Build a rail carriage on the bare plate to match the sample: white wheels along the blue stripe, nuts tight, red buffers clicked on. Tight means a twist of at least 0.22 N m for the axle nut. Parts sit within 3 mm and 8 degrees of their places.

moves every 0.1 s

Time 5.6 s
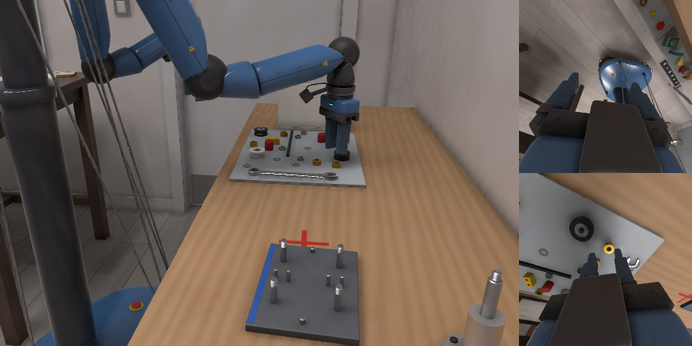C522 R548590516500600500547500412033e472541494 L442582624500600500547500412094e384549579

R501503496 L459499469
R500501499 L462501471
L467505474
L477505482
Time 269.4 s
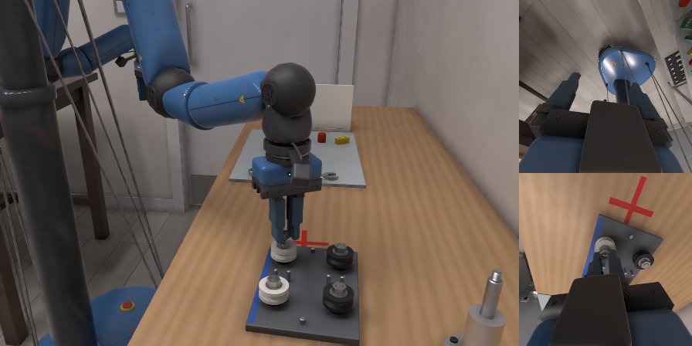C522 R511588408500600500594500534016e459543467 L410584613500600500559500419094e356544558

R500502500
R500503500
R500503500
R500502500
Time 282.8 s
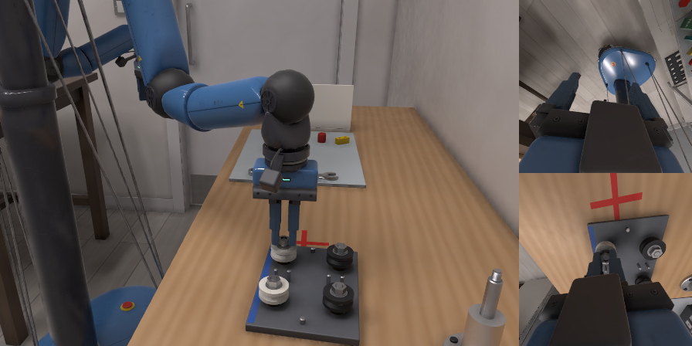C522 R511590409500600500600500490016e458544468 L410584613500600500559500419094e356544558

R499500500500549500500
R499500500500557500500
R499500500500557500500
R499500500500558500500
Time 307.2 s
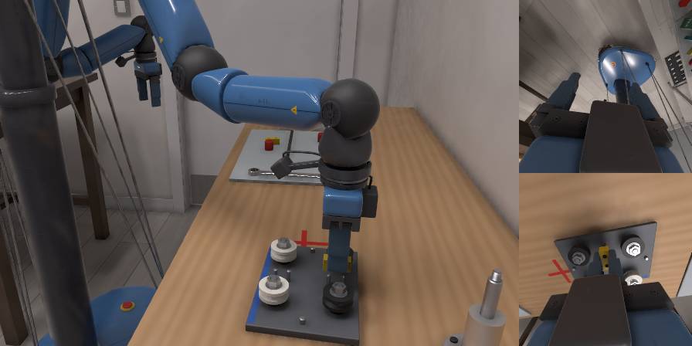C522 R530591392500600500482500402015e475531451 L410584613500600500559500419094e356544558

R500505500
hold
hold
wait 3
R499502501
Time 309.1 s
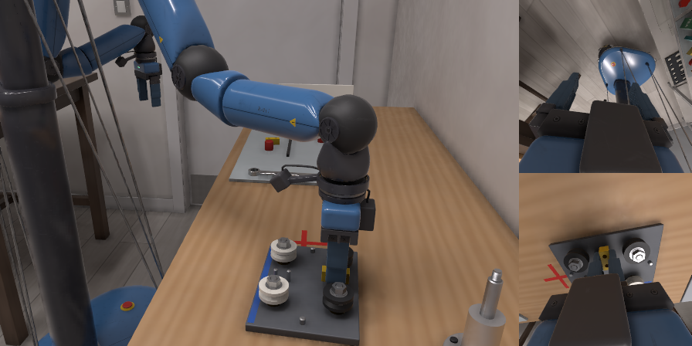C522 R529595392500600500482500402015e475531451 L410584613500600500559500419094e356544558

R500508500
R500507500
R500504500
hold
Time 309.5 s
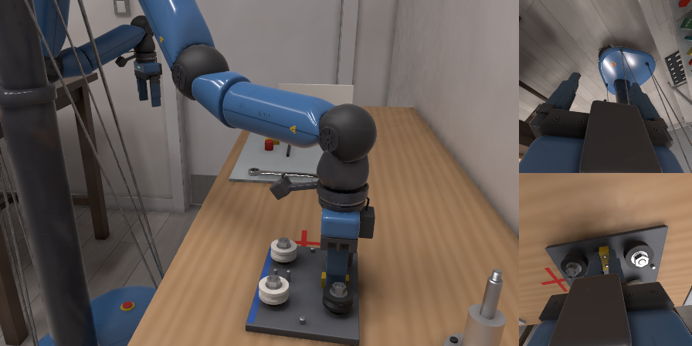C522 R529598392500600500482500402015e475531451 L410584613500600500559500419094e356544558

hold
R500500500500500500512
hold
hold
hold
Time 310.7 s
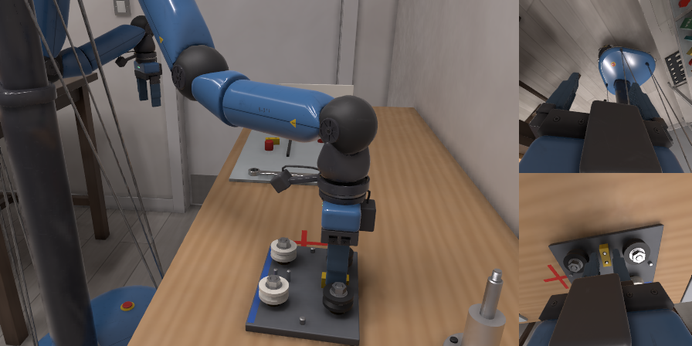C522 R530594392500600500482500402027e475531451 L410584613500600500559500419094e356544558

R499473503500499500500
R498477516
R496485532501498500500
R495492547
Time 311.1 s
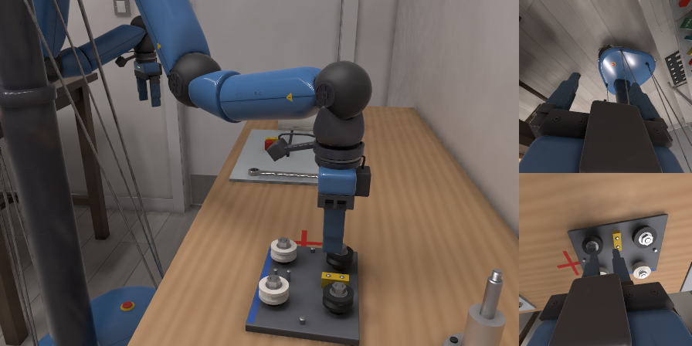C522 R528585402501600500485500401027e472535456 L410584613500600500559500419094e356544558

R494497559500498501500
R492499564500498501500
R492500565501498500500
R492501565501497500500
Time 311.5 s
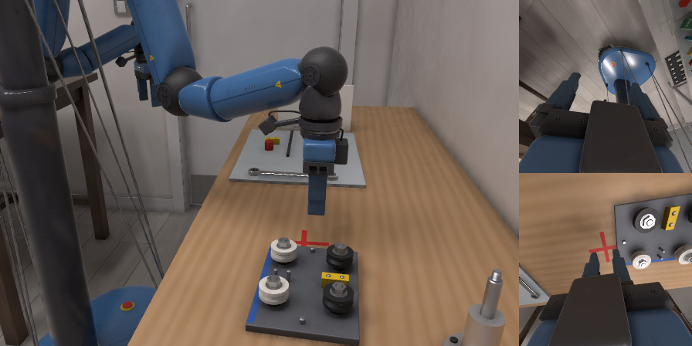C522 R525585430500600500488500401027e462544473 L410584614500600500559500419094e356544558

R492501565
R492501565501498500500
R493501565501497500500
R493500565501497501500
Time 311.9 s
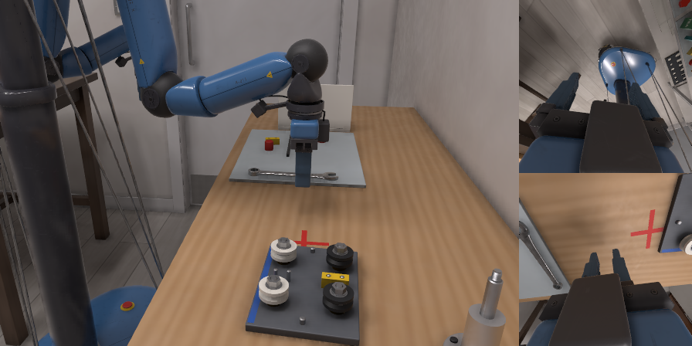C522 R522585455501600499491499400027e451548485 L410584613500600500559500419094e356544558

R492500565501497501500
R492501564501497500500
R492501565501497500500
R493501565501497500500
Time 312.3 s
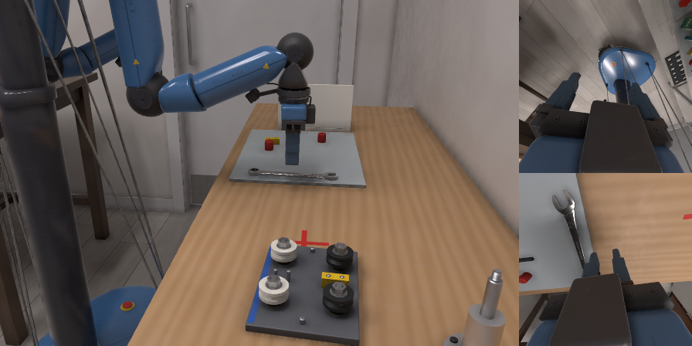C522 R518585487500600499496499400027e442549490 L410584613500600500559500419094e356544558

R493500565501497500500
R493500565501498500500
R493500565501498500500
R493500565501497500500
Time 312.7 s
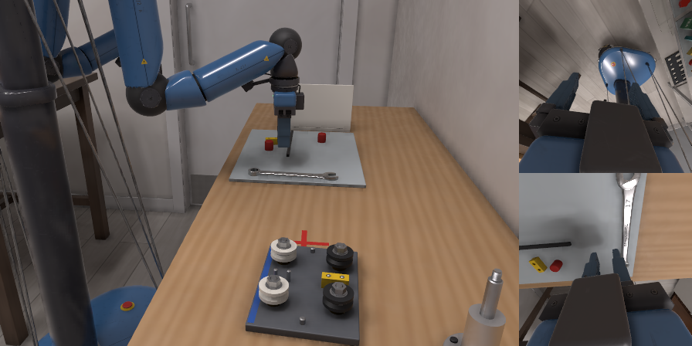C522 R515585516500600499500499400027e441549491 L410584613500600500559500419094e356544558

R492501565
R492501565501498501500
R493501565501498501500
R494504560501498500500
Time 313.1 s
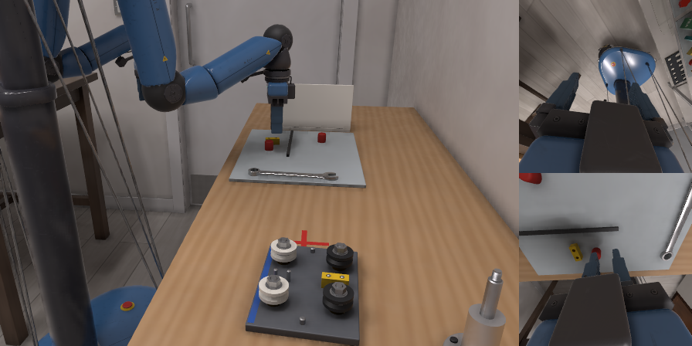C522 R511585544500600499503499400027e448548497 L410584613500600500559500419094e356544558

R494508553501498500500
R496511538
R497514523502499500500
R499512511
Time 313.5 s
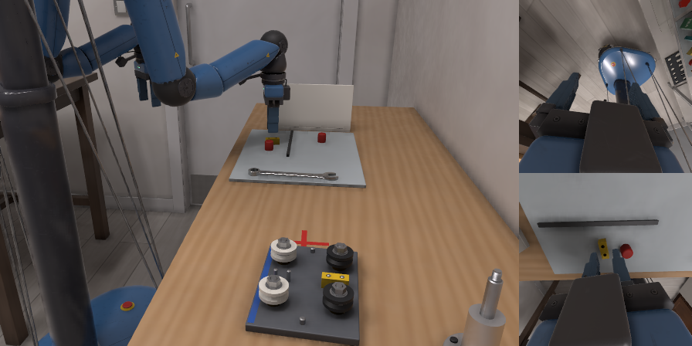C522 R509591559500600500505500400027e452547504 L410584614500600500559500419094e356544558

R500507504
R500503501
hold
hold
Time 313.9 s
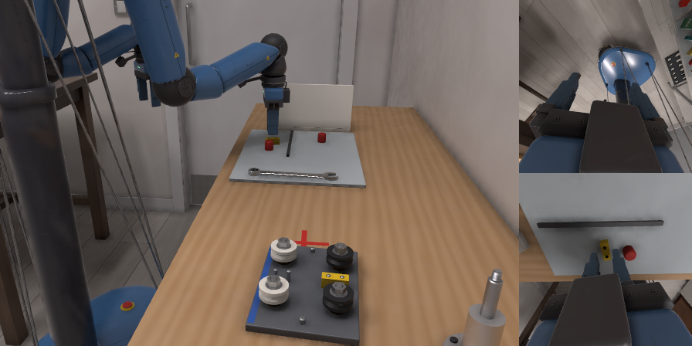C522 R509592559500600500505500400027e452547504 L410584613500600500559500419094e356544558

hold
hold
R500507500500499500500
R500514500
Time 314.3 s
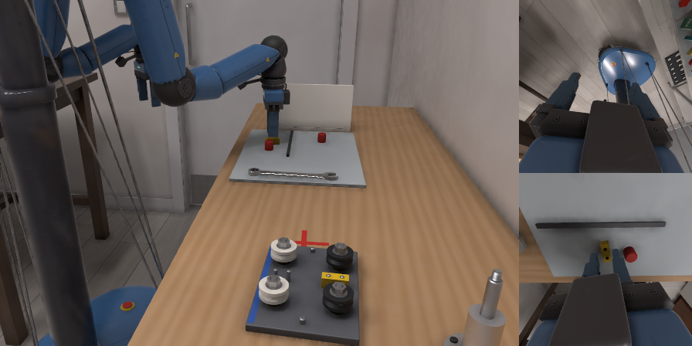C522 R509594559500600500506500400027e452547504 L410584613500600500559500419094e356544558

R500516499499499500500
R500514499
R500508500
hold
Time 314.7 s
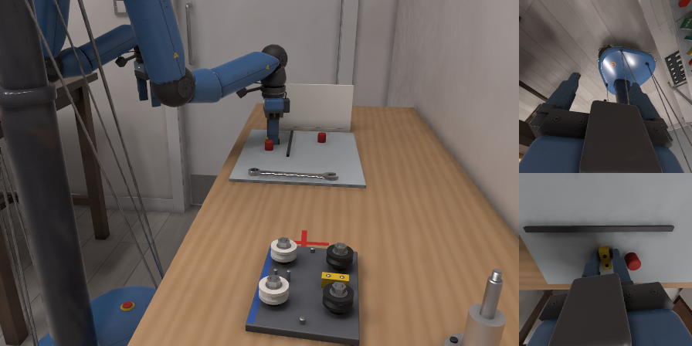C522 R509599559500600500507500400027e452547504 L410584614500600500559500419094e356544558

hold
R499500500501500500473
hold
R500499500500500500500
hold
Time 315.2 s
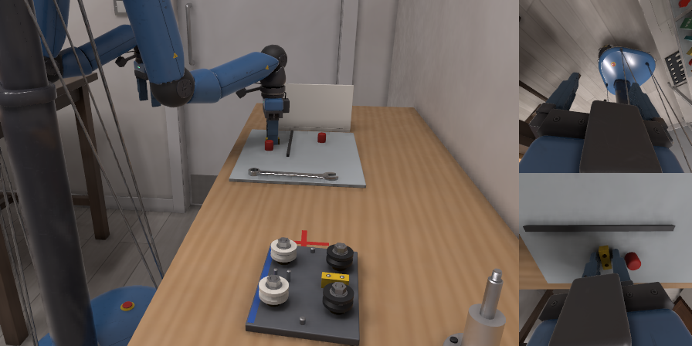C522 R509599559500600500507500400020e452547503 L410584613500600500559500419094e356544558

hold
R500500500
hold
hold
R500486500500501500500
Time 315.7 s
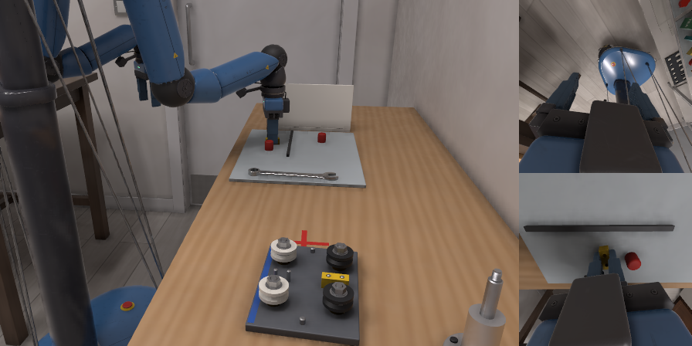C522 R509598559500600500507500400015e452547503 L410584613500600500559500419094e356544558

R500471498
R500468489500502500500
R500472477
R500481459499502500500
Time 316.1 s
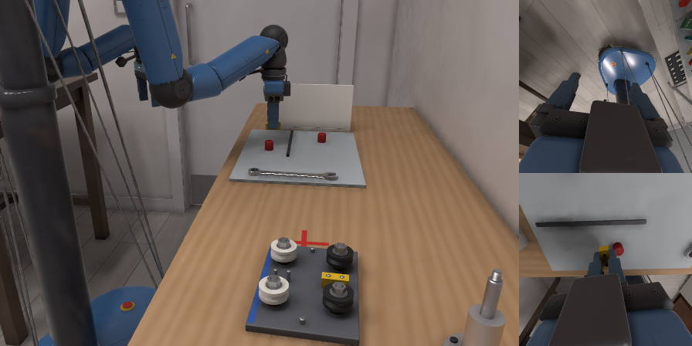C522 R510585552501600501504501400015e451547502 L410584614500600500559500419094e356544558

R499491443499503500500
R499497436
R499500434499502500500
R500501434499503500500
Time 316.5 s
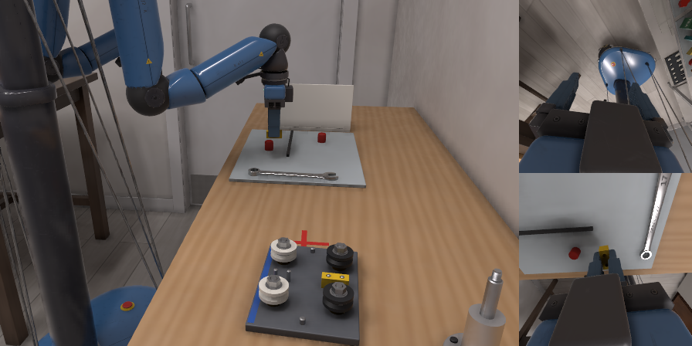C522 R509584527500600501501501400015e441549492 L410584613500600500559500419094e356544558

R500501435499503500500
R499501435499503500500
R500501435499503500500
R500501434499503500500
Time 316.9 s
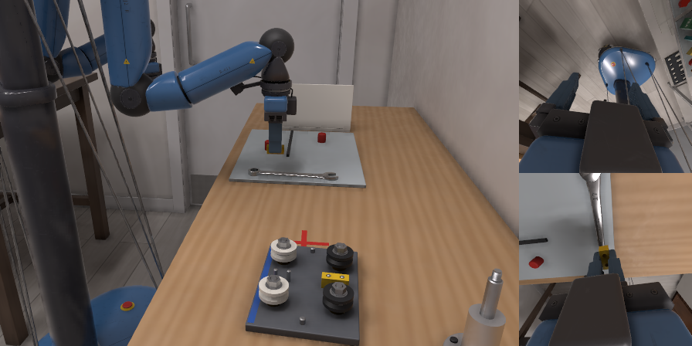C522 R510584495500600502496502400015e433549490 L410584614500600500559500419094e356544558

R500500434498503500500
R499500434498503500500
R499501434499503500500
R500501434499503500500
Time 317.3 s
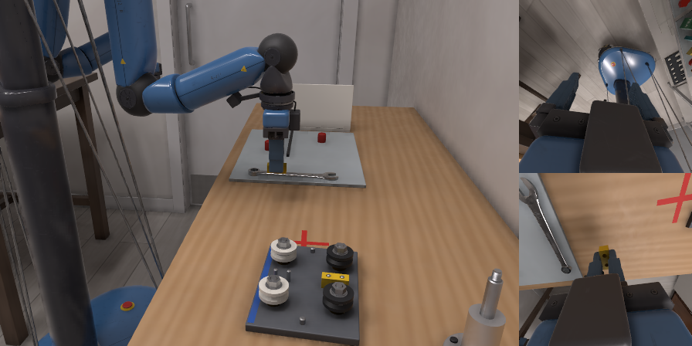C522 R509584466501600502491502400015e436549491 L410584613500600500559500419094e356544558

R500501434498503501500
R500500434498503501500
R500500433499503500500
R500500434499503500500
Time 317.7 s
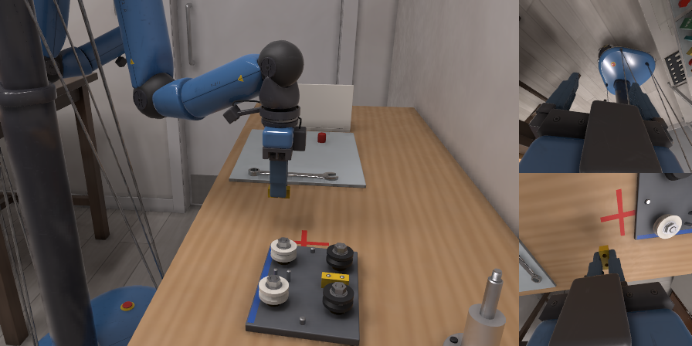C522 R510584437500600501487501401015e447548484 L410584613500600500559500419094e356544558

R500500434499503500500
R500500435499502500500
R499501438499502500500
R499502446
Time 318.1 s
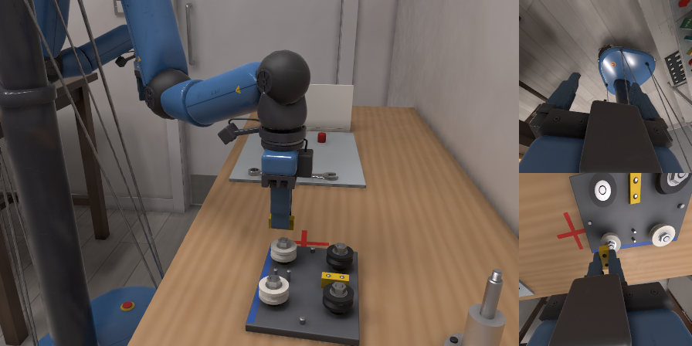C522 R510584412500600501484501401015e457544469 L410584613500600500559500419094e356544558

R500504455499501500500
R500508467
R500512478
R500513489
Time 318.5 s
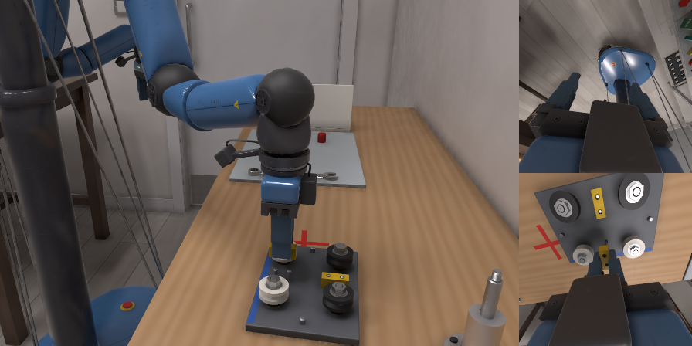C522 R510588396500600501483501402015e462540459 L410584613500600500559500419094e356544558

R500511496
R500508499
R500505500
hold
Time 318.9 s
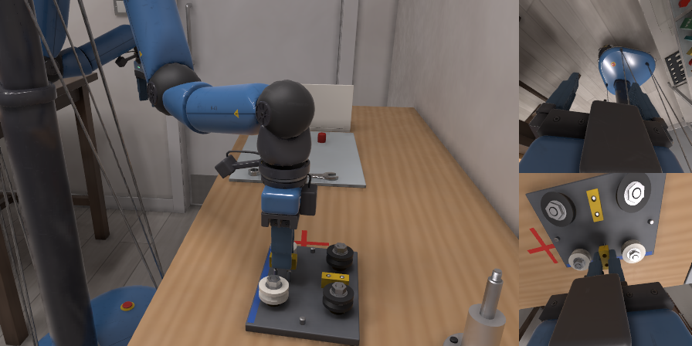C522 R510592396500600500483500402015e462540459 L410584613500600500559500419094e356544558

hold
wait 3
R500501500500501500500
R499503501
R499504501
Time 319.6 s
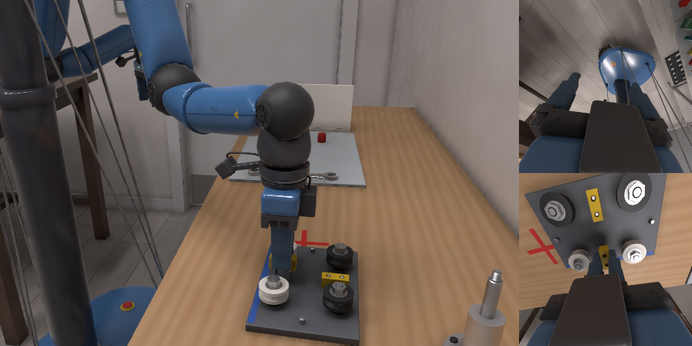C522 R510592396500600500482500402015e461540459 L410584613500600500559500419094e356544558

R500503500
R500502499
R500503500
R500503500
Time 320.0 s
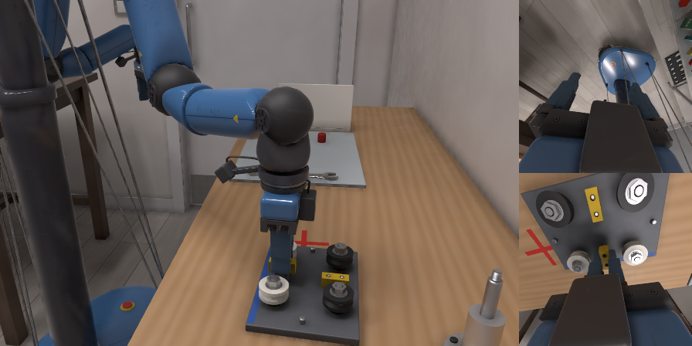C522 R510594396500600500482500402015e461540460 L410584613500600500559500419094e356544558

R500503500
hold
hold
hold
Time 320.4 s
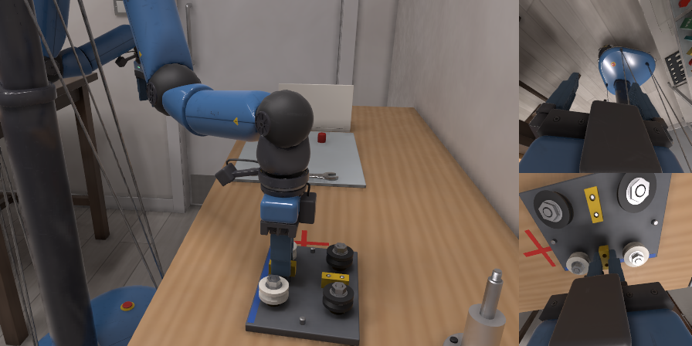C522 R510595396500600500482500402015e461540460 L410584613500600500559500419094e356544558

R500503500
R500507500
R500508500
R500507500
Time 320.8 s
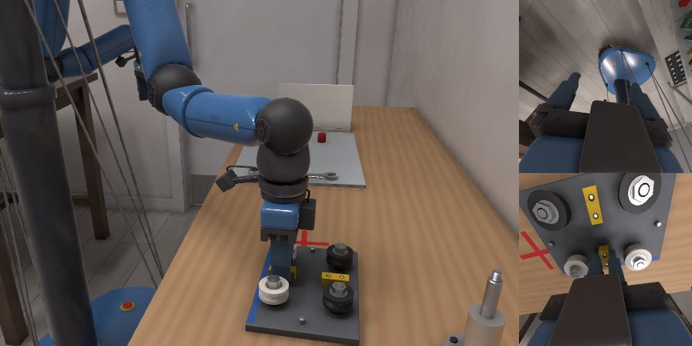C522 R510598396500600500482500402015e461540460 L410584613500600500559500419094e356544558

R500504500
hold
hold
R500500500500500500512
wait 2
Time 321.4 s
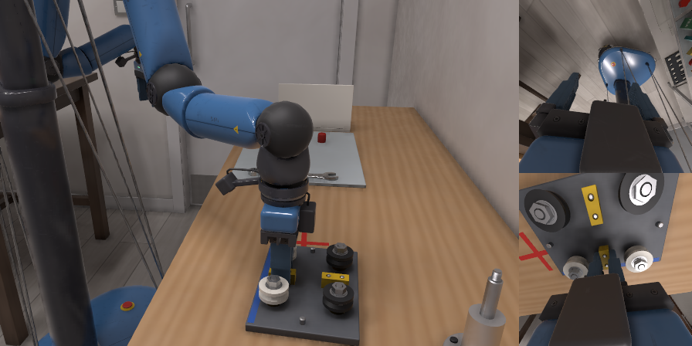C522 R510598396500600500482500402018e461540460 L410584613500600500559500419094e356544558

hold
hold
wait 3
R499494500
R499487500500500500508
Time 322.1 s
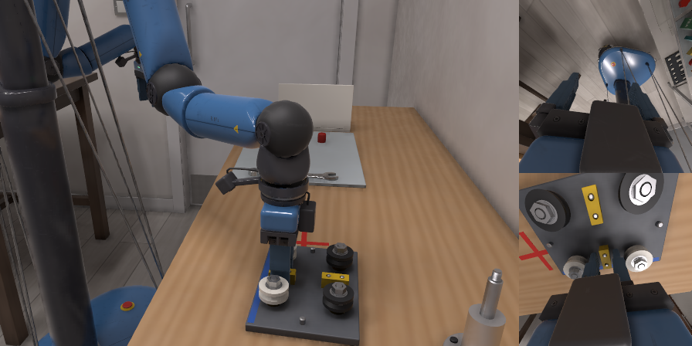C522 R509597396500600500482500402027e461540460 L410584613500600500559500419094e356544558

R500479500
R501473503
R504476516
R507484532
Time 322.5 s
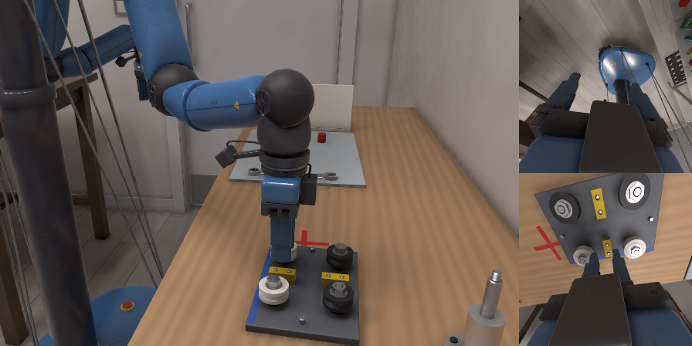C522 R510588397501600500482500402027e461541461 L410584613500600500559500419094e356544558

R511492548
R513498559
R514500564
R514500565
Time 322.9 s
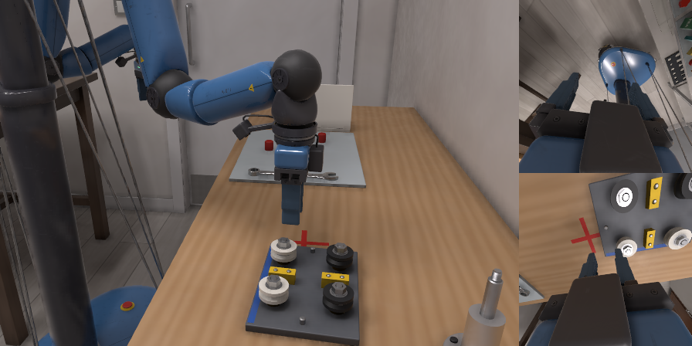C522 R516585423500600500482500402035e457545474 L410584614500600500559500419094e356544558

R514501565
R514501565
R514500565
R514500565
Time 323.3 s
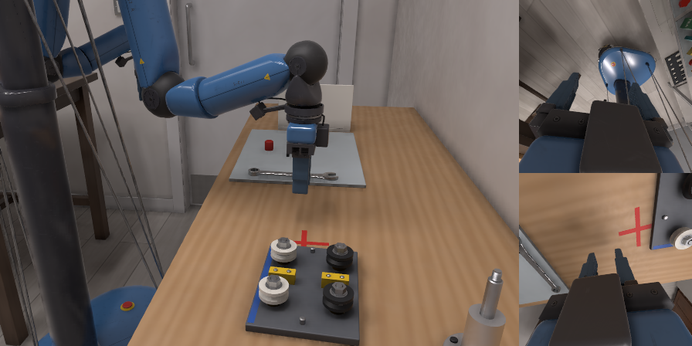C522 R522585452500600499482499402035e451548484 L410584613500600500559500419094e356544558

R515501565
R515501565
R514500565
R514500565
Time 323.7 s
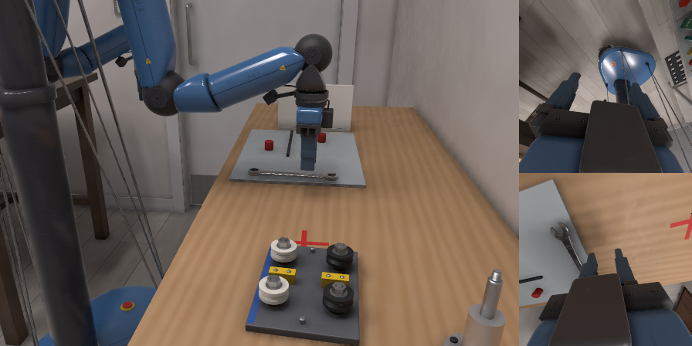C522 R528585481500600499482499402035e451548489 L410584613500600500559500419094e356544558

R515501565
R515501565
R515500565
R515500565
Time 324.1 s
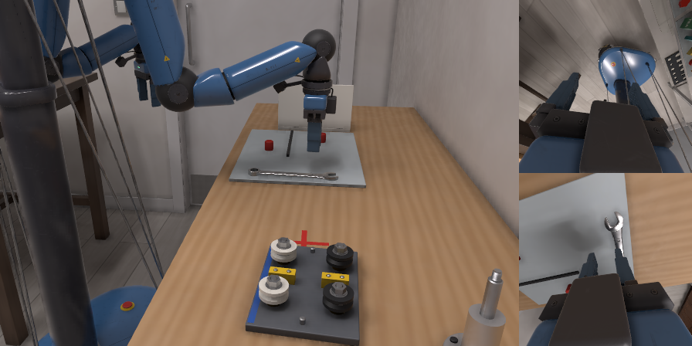C522 R534585509500600499482499402035e458546494 L410584613500600500559500419094e356544558

R515500566
R515500566
R515500565
R515500564
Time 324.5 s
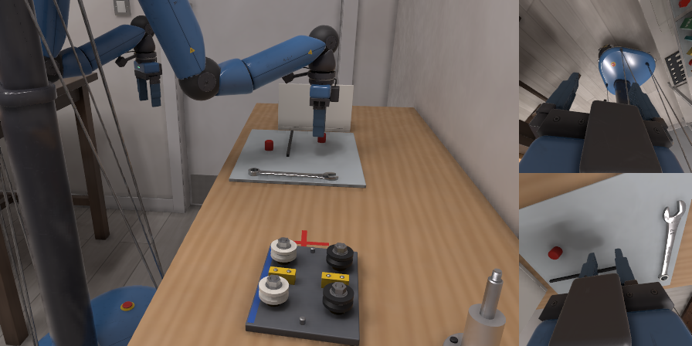C522 R540585538500600499482499402035e469542505 L410584613500600500559500419094e356544558

R514503561
R512507555
R509511540
R505514524
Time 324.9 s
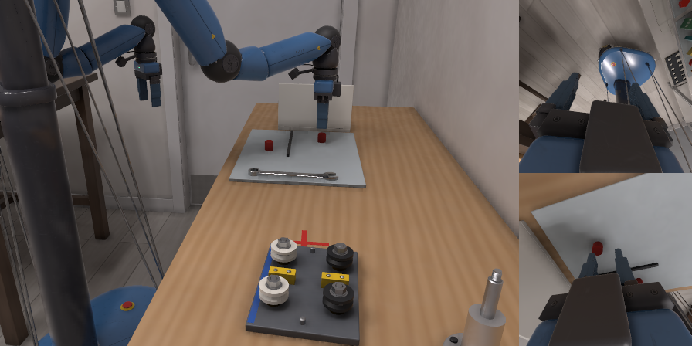C522 R545588561500600499482499402035e478535517 L410584614500600500559500419094e356544558

R503512511
R501507504
R501503501
hold
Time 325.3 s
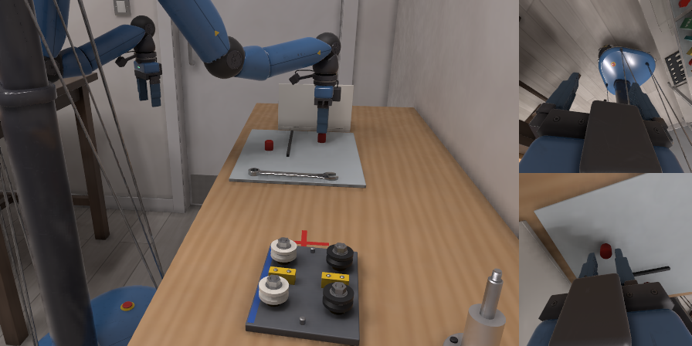C522 R546592564500600500482500402035e480534519 L410584613500600500559500419094e356544558

hold
hold
hold
R500505499
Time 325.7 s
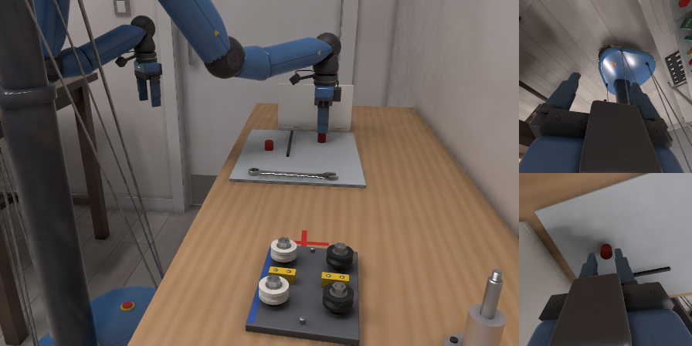C522 R546592565500600500482500402035e480534519 L410584614500600500559500419094e356544558

R499511499
R500513500
R500512500
R500507500
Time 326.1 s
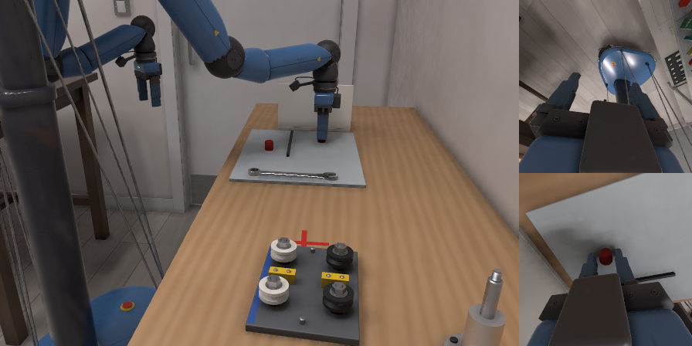C522 R546597564500600500482500402035e480533519 L410584613500600500559500419094e356544558

hold
hold
R500499500500500500465
hold
hold
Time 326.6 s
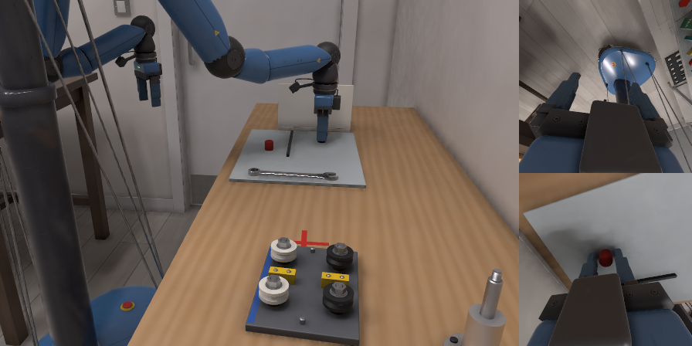C522 R546598564500600500482500402035e480533519 L410584613500600500559500419094e356544558

hold
hold
hold
hold
hold
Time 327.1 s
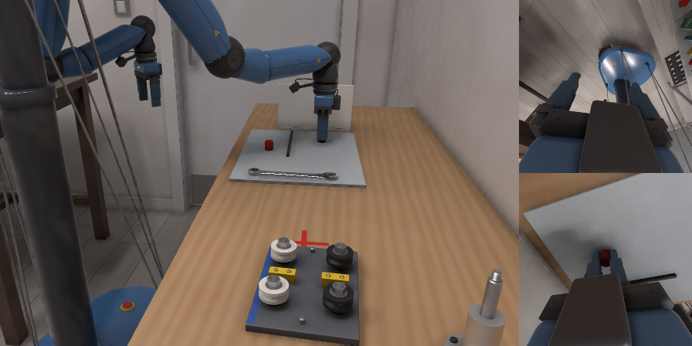C522 R546598564500600500482500402020e480533519 L410584613500600500559500419094e356544558

R500486500
R500472498
R498468489
R495471476
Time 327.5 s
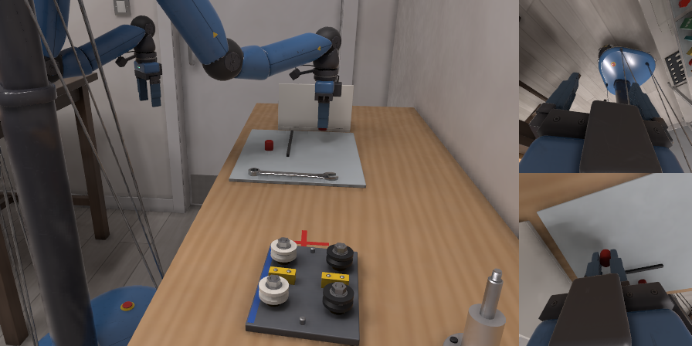C522 R545586561501600500482501402020e479535518 L410584614500600500559500419094e356544558

R492481458
R491492442
R490498435
R489500434
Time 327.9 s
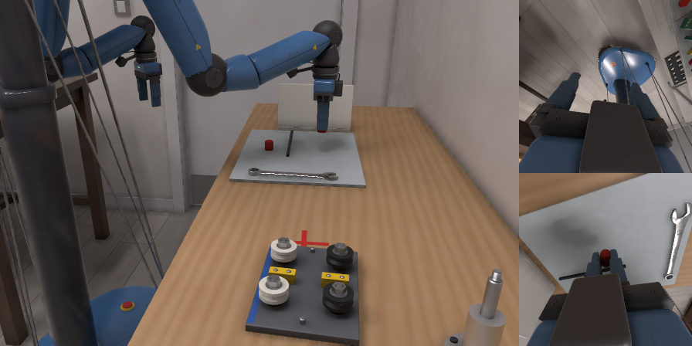C522 R541583536501600501482501402020e471541506 L410584613500600500559500419094e356544558

R489501434
R488501434
R488501434
R489501434
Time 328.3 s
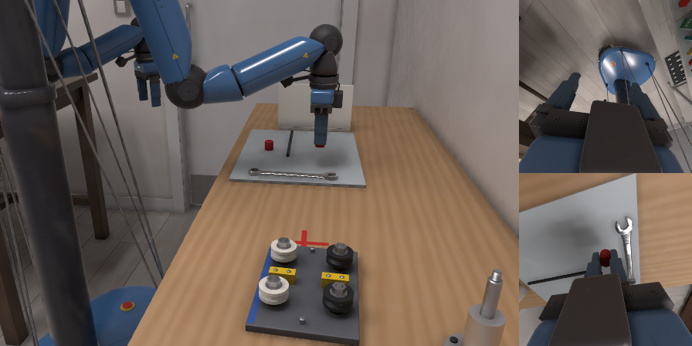C522 R537583507500600501482501402020e461546495 L410584614500600500559500419094e356544558

R490500434
R489500434
R489501434
R489501434
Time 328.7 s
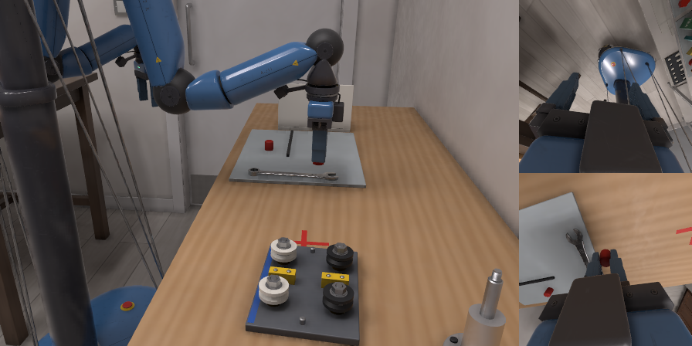C522 R533583481500600501482501402019e456547488 L410584613500600500559500419094e356544558

R489501434
R489501433
R489500433
R489500434
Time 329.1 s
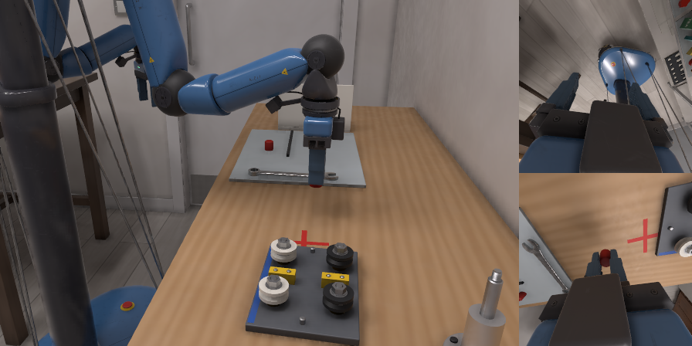C522 R528583448500600501482501402019e458546482 L410584613500600500559500419094e356544558

R489501434
R489500433
R489500433
R489500433
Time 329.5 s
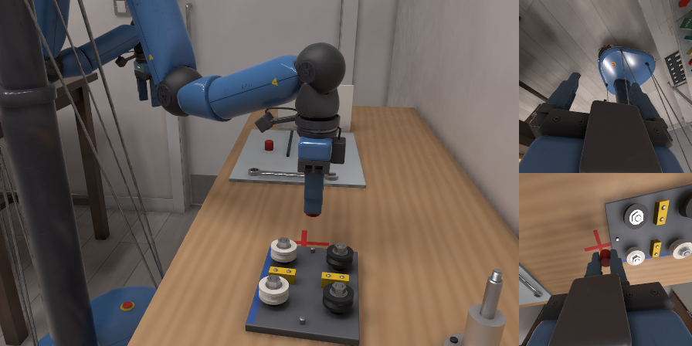C522 R523583419500600501482501402019e463543471 L410584613500600500559500419094e356544558

R489500433
R489500434
R489500435
R489501437
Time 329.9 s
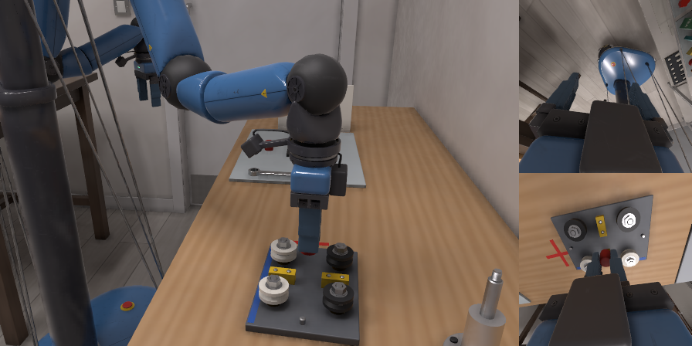C522 R519583390500600501482501402019e468536454 L410584613500600500559500419094e356544558

R491503444
R492507454
R494513470
R497518484
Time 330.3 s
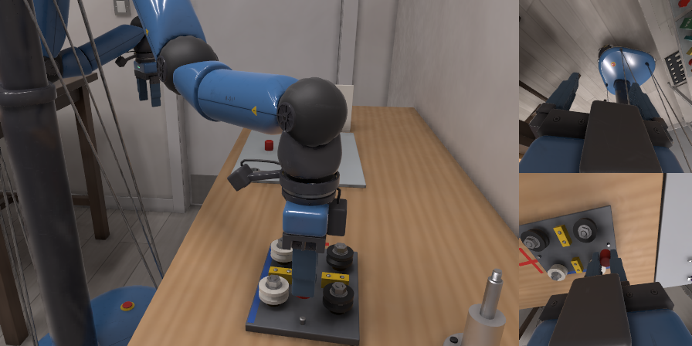C522 R516588373500600501482501402019e472526440 L410584613500600500559500419094e356544558

R499517493
R500513498
R500508500
R500505500
